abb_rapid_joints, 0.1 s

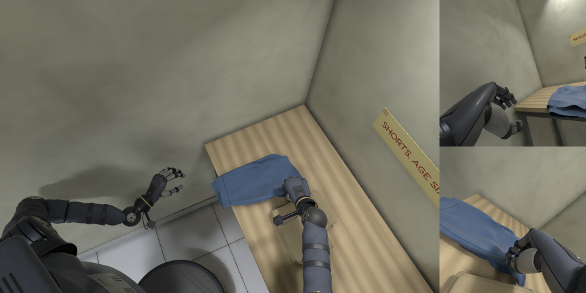R joints 55 37 -69 69 95 -31 -39, 659 -149 867, 17 20 -96, 63 73 26, 0, tips 16 40 125, 22 53 126, 2 46 125, -13 47 122, -28 49 109. L joints -3 49 -53 107 -84 -51 144, 458 205 851, 76 -30 -57, -64 -24 -73, 36, tips 15 -21 124, 21 -72 126, 4 -72 125, -13 -73 122, -28 -75 109. Torso joints 753. Base. Camera 287 -238 1916, 32 34 -89, 60 -79 -9
T_ROB_R: MoveAbsJ [54.6,36.5,-69.3,68.6,95.1,-31.3,-39.1], vmax, fine, tool0;
T_ROB_R: g_MoveTo 0.0;
T_ROB_R: Set_thumb [16.2,40.2,125.2];
T_ROB_R: Set_index [22.3,52.8,126.4];
T_ROB_R: Set_middle [2.4,46.5,125.1];
T_ROB_R: Set_ring [-12.5,47.1,121.7];
T_ROB_R: Set_little [-27.8,49.0,109.3];
T_ROB_L: MoveAbsJ [-3.5,49.2,-52.6,107.0,-83.9,-50.8,144.0], vmax, fine, tool0;
T_ROB_L: g_MoveTo 35.8;
T_ROB_L: Set_thumb [15.0,-21.4,124.4];
T_ROB_L: Set_index [21.4,-71.9,125.5];
T_ROB_L: Set_middle [4.1,-72.4,124.9];
T_ROB_L: Set_ring [-12.8,-72.7,121.7];
T_ROB_L: Set_little [-27.7,-74.8,108.9];
Set_torso [752.9];
Set_base [0.0,0.0,0.0];

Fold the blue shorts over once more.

T_ROB_R: MoveAbsJ [51.2,36.8,-66.0,68.0,99.3,-30.2,-46.3], vmax, fine, tool0;
T_ROB_R: g_MoveTo 0.1;
T_ROB_R: Set_thumb [20.1,77.6,104.9];
T_ROB_R: Set_index [19.1,31.2,116.2];
T_ROB_R: Set_middle [5.4,37.1,119.6];
T_ROB_R: Set_ring [-12.5,47.4,121.7];
T_ROB_R: Set_little [-27.8,49.2,109.3];
T_ROB_L: g_MoveTo 35.7;
T_ROB_L: Set_thumb [15.2,-20.8,124.4];
T_ROB_L: Set_index [21.4,-72.5,125.3];
T_ROB_L: Set_middle [4.3,-73.2,125.6];
T_ROB_L: Set_ring [-12.8,-72.8,121.8];
T_ROB_L: Set_little [-27.7,-74.9,108.8];
Set_base [-0.2,0.0,0.0];
